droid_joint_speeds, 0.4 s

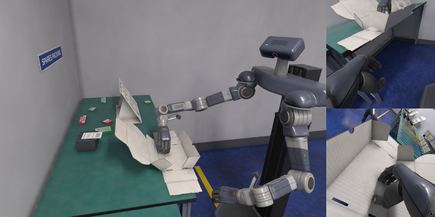R joints 19 68 -60 40 89 -79 -75, 611 -108 837, 0 0 -100, 5 100 0, 39, tips 15 20 124, 21 73 125, 4 76 125, -12 77 122, -27 79 109. L joints 85 24 -63 86 71 -90 -46, 399 257 765, -17 -43 -89, -81 58 -12, 34, tips 16 -44 121, 21 -91 126, 4 -94 126, -12 -95 122, -27 -93 107. Torso joints 532. Base. Camera 863 977 1552, -19 -91 -38, -98 20 1

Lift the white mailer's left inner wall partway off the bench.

[0.00, 0.00, 0.00, 0.00, 0.00, 0.00, 0.00, 0.56, 0.000, 0.000, 0.000, 0.000, 0.000, 0.000, 0.000, 0.000, 0.000, 0.000, 0.000, 0.000, 0.000, 0.000, 0.000, 0.00, 0.00, 0.00, 0.00, 0.00, 0.00, 0.00, 0.78, 0.016, -0.063, -0.060, 0.007, -0.052, -0.019, 0.000, -0.060, -0.015, -0.007, -0.057, -0.021, -0.012, -0.030, -0.016, 0.000, 0.000, 0.000, 0.000]
